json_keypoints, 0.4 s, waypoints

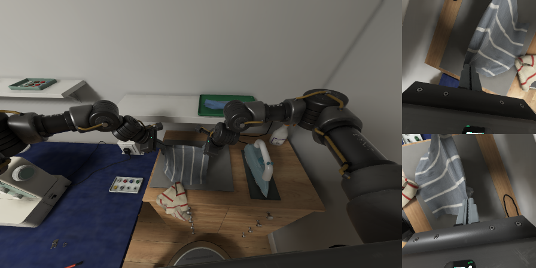R 540 -61 1014, 41 30 -86, 89 -32 32, 2. L 571 143 1017, 30 -41 -86, -95 -3 -32, 2. Base. Head -5 45. Camera 131 -7 1525, 70 -6 -71, -9 -100 0
{"right": {"points": [490.4, -97.0, 1116.8, 530.2, -57.5, 1010.1, 549.7, -64.3, 1017.1]}, "left": {"points": [534.7, 192.0, 1120.9, 560.7, 143.0, 1013.9, 581.3, 143.6, 1020.9]}, "base": [0.0, 0.0, 0.000], "head": [-0.087, 0.787]}

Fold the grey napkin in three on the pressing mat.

{"right": {"points": [478.3, -97.4, 1143.0, 513.1, -55.6, 1035.4, 534.0, -61.8, 1042.2]}, "left": {"points": [523.0, 197.2, 1146.0, 543.9, 147.2, 1038.4, 565.8, 147.0, 1045.1]}}
